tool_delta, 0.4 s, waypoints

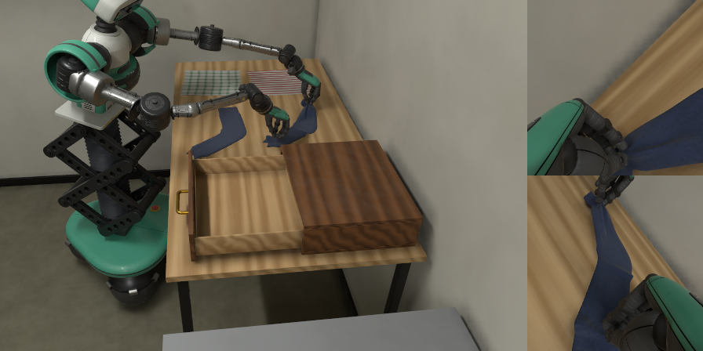R 65 928 1529, 1 100 -1, 84 0 54, 0, tips 13 42 124, 22 49 125, 3 51 125, -13 50 122, -27 53 109. L 212 928 1788, 0 100 1, -100 0 4, 0, tips 16 -39 125, 22 -53 126, 4 -50 125, -12 -47 122, -27 -49 110. Base. Camera 967, 1 59 81, 100 -2 0

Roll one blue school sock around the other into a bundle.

R500504498500500501500t501499500i502508503m501502500r500504500l499503500 L501500501500500499500t502476490i498513494m500506497r500499500l500500500 B500500500
